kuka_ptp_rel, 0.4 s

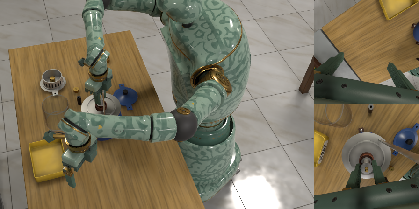R joints 125 3 -101 89 -102 98 -82, 487 53 170, 0 0 -100, -71 -71 1, 27. L joints 142 47 -120 63 155 -122 12, 606 419 289, -1 -1 -100, -66 -75 2, 110. Torso joints 169. Base. Camera 636 1118 1361, -22 -62 -75, -96 28 5

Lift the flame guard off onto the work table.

R: PTP_REL {A1 1.29, A2 0.18, A3 0.54, A4 -0.32, A5 0.78, A6 1.10, A7 -0.96}
R: GRIP(0.0)
L: PTP_REL {A1 0.08, A2 0.07, A3 -0.01, A4 0.14, A5 0.00, A6 -0.01, A7 0.07}
